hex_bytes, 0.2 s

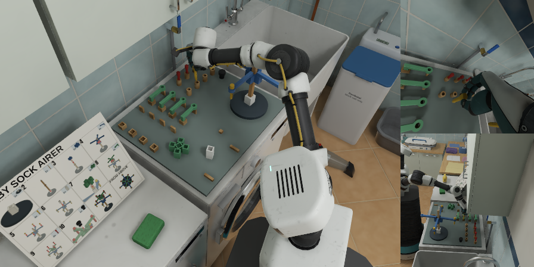R -21 870 1017, 9 100 3, -37 1 93, 7, tips 15 36 124, 24 61 125, 6 54 124, -10 43 56, -22 42 51. Base. Camera 1901, 0 79 62, 100 0 0

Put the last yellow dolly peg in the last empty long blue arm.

8047DF7E97F67FB810FFF800800800800800800800800800800800800800800800800800800
